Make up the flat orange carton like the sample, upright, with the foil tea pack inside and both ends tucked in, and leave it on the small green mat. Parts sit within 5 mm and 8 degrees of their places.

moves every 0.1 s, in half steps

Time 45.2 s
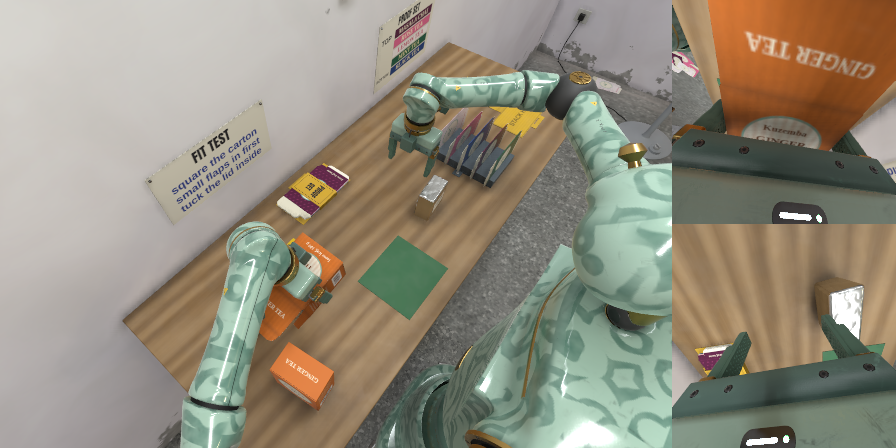C557 R547684420500600500580500440094e619624412 L485667332523594525424501565103e464636248

R518498480
R539498461
R547500455500498500500
R547500455
R545500453
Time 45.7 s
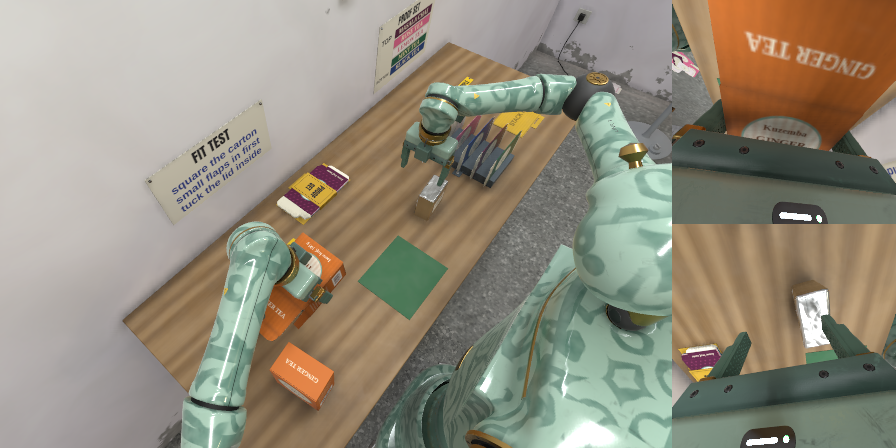C557 R556684411500600500581500441094e629624411 L485667332523594525424501565103e464636248

R542504458500498500500
R529514473
R512526489
R500540498e496506501
R498548500
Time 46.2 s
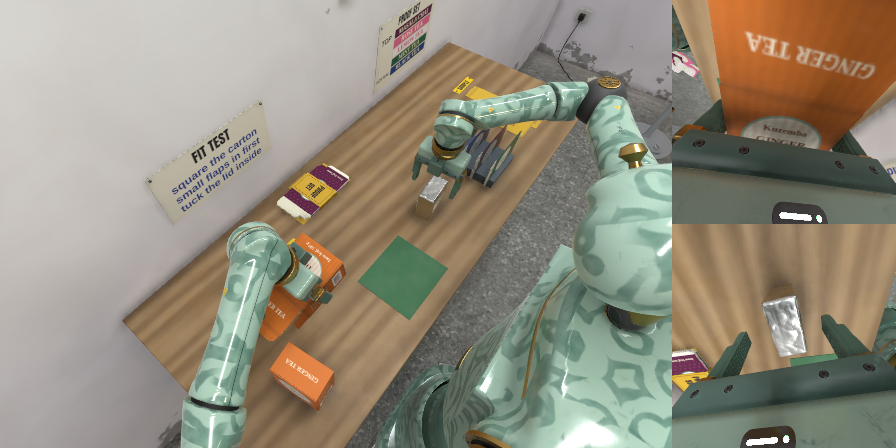C557 R562688405500600501581501442094e634626410 L485667331523594525424501565103e464636248

R500530500
hold
R502500500500500500500
R502500500500500500460
R500500500500500500460
